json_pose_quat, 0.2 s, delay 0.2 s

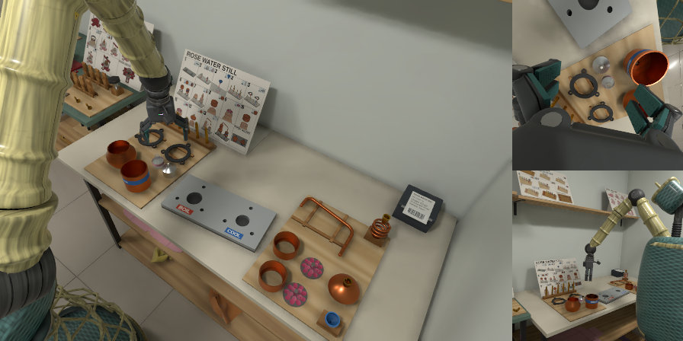R 654 -74 180, 0 0 -100, -64 77 1, 112. Base. Camera 30 -694 913, 63 28 -72, 46 -89 5
{"arm": {"position": [0.654, -0.074, 0.180], "rotation": [0.002, 0.339, -0.941, -0.002], "gripper": 0.112}, "base": [0.000, 0.000, 0.000]}

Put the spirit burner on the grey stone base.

{"arm": {"position": [0.653, -0.068, 0.152], "rotation": [0.001, 0.368, -0.930, -0.003]}}
